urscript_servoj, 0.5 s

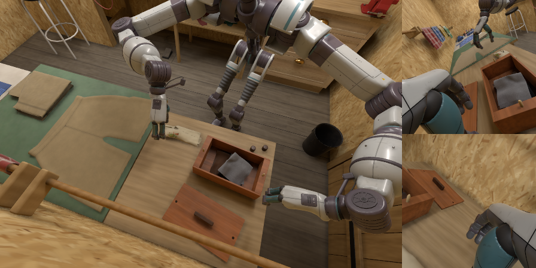R joints 97 43 -69 118 50 -72 45, 707 -31 937, 6 4 -100, 88 47 7, 69, tips 21 13 153, 30 103 154, 6 103 154. L joints 104 76 -71 81 128 -73 -67, 709 520 988, 6 -16 -99, -39 90 -17, 44, tips 21 -26 153, 30 -90 155, 6 -90 154. Torso joints 396. Camera 974 356 1690, -40 -27 -88, -59 81 2
servoj([1.6999, 0.7439, -1.2000, 2.0663, 0.8679, -1.2596, 0.7795]) # right
rq_move(107) # right
set_thumb([0.021, 0.013, 0.153]) # right
set_index([0.030, 0.103, 0.154]) # right
set_middle([0.006, 0.103, 0.154]) # right
servoj([1.8236, 1.3233, -1.2406, 1.4149, 2.2391, -1.2676, -1.1762]) # left
rq_move(160) # left
set_thumb([0.021, -0.026, 0.153]) # left
set_index([0.030, -0.090, 0.155]) # left
set_middle([0.006, -0.090, 0.154]) # left
set_torso([0.396])

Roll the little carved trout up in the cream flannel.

servoj([1.6507, 0.6706, -1.2656, 2.1404, 0.7283, -1.4057, 1.0018]) # right
rq_move(106) # right
set_middle([0.006, 0.104, 0.154]) # right
servoj([1.8218, 1.3228, -1.2415, 1.4144, 2.2396, -1.2661, -1.1776]) # left
set_middle([0.006, -0.091, 0.154]) # left
set_torso([0.397])
